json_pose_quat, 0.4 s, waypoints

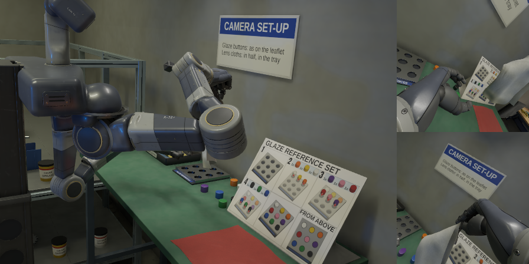R 522 -49 425, 49 30 -82, 76 31 57, 0, tips 13 45 124, 25 49 125, 6 52 127, -10 43 56, -22 42 51. L 486 98 185, 14 -97 -21, -99 -14 0, 46, tips 15 -16 124, 24 -77 125, 6 -78 125, -10 -40 66, -21 -39 59. Base. Camera -177 -1061 627, 51 82 -26, 85 -52 6
{"right": {"position": [0.522, -0.049, 0.425], "rotation": [0.130, 0.521, 0.798, 0.274], "gripper": 0.000, "thumb": [0.013, 0.045, 0.124], "index": [0.025, 0.049, 0.125], "middle": [0.006, 0.052, 0.127], "ring": [-0.010, 0.043, 0.056], "little": [-0.022, 0.042, 0.051]}, "left": {"position": [0.486, 0.098, 0.185], "rotation": [0.412, 0.588, -0.509, 0.475], "gripper": 0.046, "thumb": [0.015, -0.016, 0.124], "index": [0.024, -0.077, 0.125], "middle": [0.006, -0.078, 0.125], "ring": [-0.010, -0.040, 0.066], "little": [-0.021, -0.039, 0.059]}, "base": [0.000, 0.000, 0.000]}

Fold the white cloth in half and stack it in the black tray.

{"right": {"rotation": [0.130, 0.520, 0.798, 0.274], "thumb": [0.021, 0.087, 0.096], "index": [0.016, 0.027, 0.113], "middle": [0.004, 0.029, 0.111], "little": [-0.021, 0.041, 0.052]}, "left": {"index": [0.024, -0.078, 0.125]}}
